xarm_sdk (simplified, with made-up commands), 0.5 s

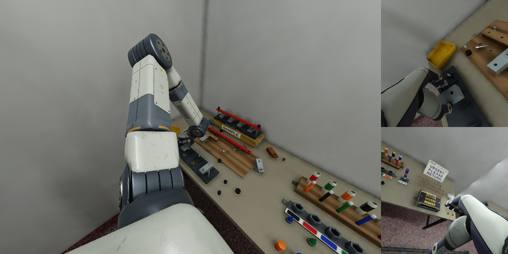R 340 -497 433, 0 0 -100, 100 0 0, 96, tips 15 -12 123, 21 106 124, 4 106 125, -13 107 122, -28 104 102. L 288 589 80, 0 0 -100, 29 -96 0, 24, tips 15 -26 124, 24 -66 125, 6 -66 126, -10 -43 56, -22 -42 51. Base. Head 67 36. Camera 85 81 610, 32 74 -59, 92 -40 0
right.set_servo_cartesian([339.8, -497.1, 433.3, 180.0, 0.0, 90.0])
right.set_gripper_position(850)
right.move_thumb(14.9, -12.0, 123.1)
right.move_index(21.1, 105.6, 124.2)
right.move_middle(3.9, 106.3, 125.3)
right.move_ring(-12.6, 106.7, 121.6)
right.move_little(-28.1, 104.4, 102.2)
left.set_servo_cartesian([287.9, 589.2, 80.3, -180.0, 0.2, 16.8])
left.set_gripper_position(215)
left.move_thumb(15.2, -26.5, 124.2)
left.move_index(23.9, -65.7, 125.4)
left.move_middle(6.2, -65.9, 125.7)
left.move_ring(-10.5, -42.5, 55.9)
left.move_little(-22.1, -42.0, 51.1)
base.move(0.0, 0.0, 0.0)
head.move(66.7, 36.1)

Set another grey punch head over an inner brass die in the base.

right.set_servo_cartesian([339.9, -497.3, 433.2, 180.0, 0.0, 90.0])
left.set_servo_cartesian([286.7, 587.5, 68.4, -180.0, 0.2, 17.3])
left.set_gripper_position(83)
left.move_thumb(16.9, -48.8, 116.7)
left.move_index(22.0, -54.0, 122.1)
left.move_middle(5.7, -54.2, 121.4)
left.move_ring(-10.2, -42.4, 55.9)
left.move_little(-21.4, -41.2, 50.8)
base.move(0.1, 0.0, 0.0)
head.move(66.6, 36.1)
